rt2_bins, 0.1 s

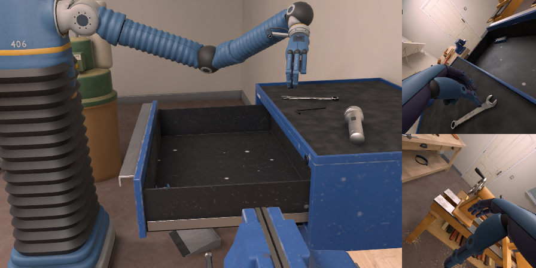R 877 41 350, 0 0 -100, 100 0 0, 116, tips 15 -27 139, 23 111 142, 6 111 142, -11 111 137. L 499 965 212, 15 -5 -99, -96 25 -16, 22, tips 15 -23 144, 23 -59 142, 6 -60 142, -9 -32 70. Camera 1690 636 492, -94 3 -34, 5 100 -4

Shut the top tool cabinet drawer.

0 128 128 128 128 128 128 0 128 128 128 128 128 128 128 128 128 128 128 128 129 110 129 126 129 136 208 128 128 128 128 128 128 128 128 128 128 128 128
